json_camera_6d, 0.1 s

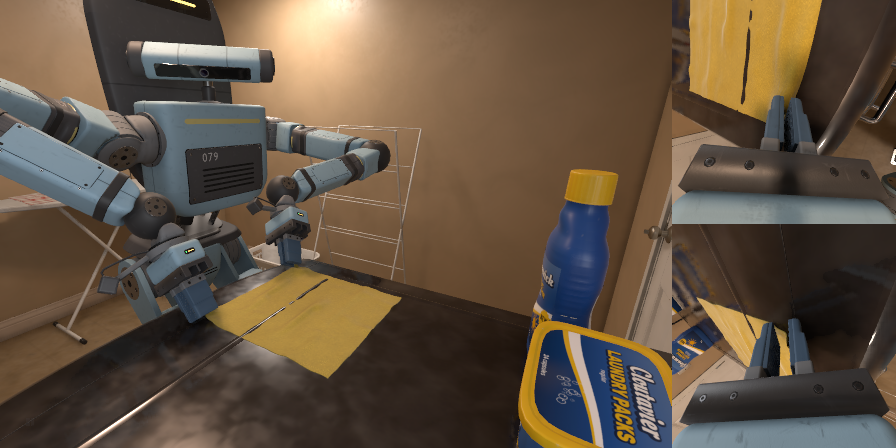R -218 137 585, 49 87 -4, -70 43 57, 14. L -97 75 778, 17 88 -45, -71 43 56, 6. Camera 1369, 2 -96 -29
{"right": {"position": [-0.218, 0.137, 0.585], "rotation": [-0.512, 0.250, -0.822, -0.703, 0.428, 0.568], "gripper": 0.014}, "left": {"position": [-0.097, 0.075, 0.778], "rotation": [-0.685, -0.226, -0.692, -0.708, 0.426, 0.563], "gripper": 0.006}}

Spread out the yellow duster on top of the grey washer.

{"right": {"position": [-0.220, 0.131, 0.584], "rotation": [-0.512, 0.242, -0.824, -0.704, 0.432, 0.564], "gripper": 0.029}, "left": {"position": [-0.099, 0.070, 0.777], "rotation": [-0.686, -0.225, -0.692, -0.707, 0.428, 0.562], "gripper": 0.022}}
